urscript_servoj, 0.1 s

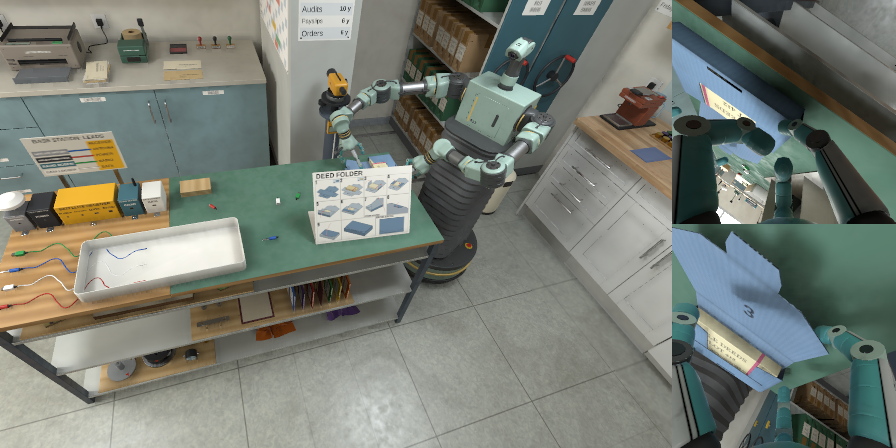R joints 77 46 -90 52 -106 110 -99, 525 -381 49, -26 34 -91, -41 -89 -21, 128, tips 0 -99 137, 40 23 147, -62 36 147. L joints 79 6 -106 112 -154 72 -138, 403 -143 43, 27 -43 -86, -46 73 -51, 10, tips 0 0 147, 17 -9 108, -16 -10 108. Torso joints 384. Base. Camera 1660 519 1162, -51 -43 -74, -72 69 10
servoj([1.3514, 0.8049, -1.5745, 0.9134, -1.8445, 1.9235, -1.7299]) # right
rq_move(26) # right
set_thumb([0.000, -0.099, 0.137]) # right
set_index([0.040, 0.023, 0.147]) # right
set_middle([-0.062, 0.036, 0.147]) # right
servoj([1.3862, 0.1036, -1.8540, 1.9616, -2.6892, 1.2527, -2.4156]) # left
rq_move(237) # left
set_thumb([0.000, 0.000, 0.147]) # left
set_index([0.017, -0.009, 0.108]) # left
set_middle([-0.016, -0.010, 0.108]) # left
set_torso([0.384])
set_base([0.000, 0.000, 0.0000])

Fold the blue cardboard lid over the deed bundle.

servoj([1.4003, 0.8633, -1.5636, 0.9963, -1.8128, 2.0047, -1.6693]) # right
set_index([0.039, 0.023, 0.147]) # right
set_middle([-0.061, 0.035, 0.147]) # right
servoj([1.3790, 0.1007, -1.8595, 1.9562, -2.6881, 1.2532, -2.4149]) # left
rq_move(226) # left
set_thumb([0.000, 0.010, 0.152]) # left
